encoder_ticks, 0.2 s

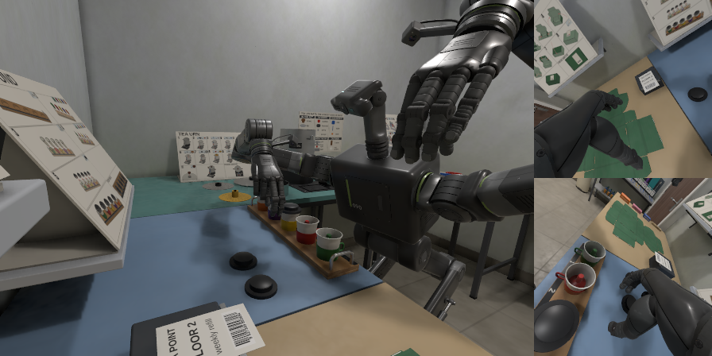R joints 124 45 -77 113 107 -68 1, 483 -66 113, 0 2 -100, 34 94 2, 64, tips 15 7 124, 24 86 125, 6 86 125, -10 41 64, -21 39 57. L joints 153 56 -80 94 94 -103 39, 516 300 304, 0 0 -100, -100 0 0, 96, tips 15 12 123, 21 -106 124, 4 -106 125, -13 -107 122, -28 -104 102. Torso joints 72. Base. Camera 861 443 327, -56 -80 -21, -82 57 3
3459,2565,1168,3339,3263,1279,2065,64,15,7,124,24,86,125,6,86,125,-10,41,64,-21,39,57,3793,2684,1133,3115,3116,873,2488,96,15,12,123,21,-106,124,4,-106,125,-13,-107,122,-28,-104,102,72,0,0,2048

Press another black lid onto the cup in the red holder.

3458,2492,1132,3234,3190,1297,2116,64,15,7,124,24,86,125,6,86,125,-10,40,65,-21,39,59,3791,2685,1133,3116,3117,874,2489,96,15,12,123,21,-106,124,4,-106,125,-13,-107,122,-28,-104,102,73,0,0,2048
